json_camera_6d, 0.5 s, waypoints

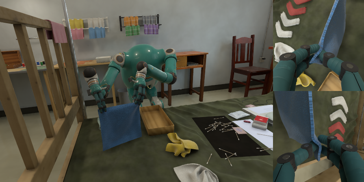R -179 100 812, 39 87 -32, 22 -42 -88, 0, tips 0 -9 147, 12 7 148, -12 6 148. L 3 64 887, -13 93 -35, -56 22 80, 0, tips 0 6 146, 12 -6 147, -12 -8 148. Base. Camera 597, -6 -94 -32
{"right": {"position": [-0.179, 0.100, 0.812], "rotation": [0.896, -0.271, 0.350, 0.217, -0.420, -0.881], "gripper": 0.000, "thumb": [0.000, -0.009, 0.147], "index": [0.012, 0.007, 0.148], "middle": [-0.012, 0.006, 0.148]}, "left": {"position": [0.003, 0.064, 0.887], "rotation": [-0.814, -0.305, -0.494, -0.565, 0.219, 0.796], "gripper": 0.000, "thumb": [0.000, 0.006, 0.146], "index": [0.012, -0.006, 0.147], "middle": [-0.012, -0.008, 0.148]}, "base": [0.000, 0.000, 0.000]}

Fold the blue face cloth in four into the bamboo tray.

{"right": {"position": [-0.189, 0.116, 0.844], "rotation": [0.901, -0.241, 0.361, 0.237, -0.425, -0.874], "gripper": 0.000, "thumb": [0.000, 0.004, 0.141], "index": [0.012, -0.004, 0.143], "middle": [-0.012, -0.004, 0.143]}, "left": {"position": [-0.005, 0.082, 0.917], "rotation": [-0.814, -0.304, -0.495, -0.565, 0.220, 0.795], "gripper": 0.000, "thumb": [0.000, -0.005, 0.141], "index": [0.012, 0.002, 0.144], "middle": [-0.012, 0.003, 0.143]}, "base": [0.000, 0.000, 0.000]}
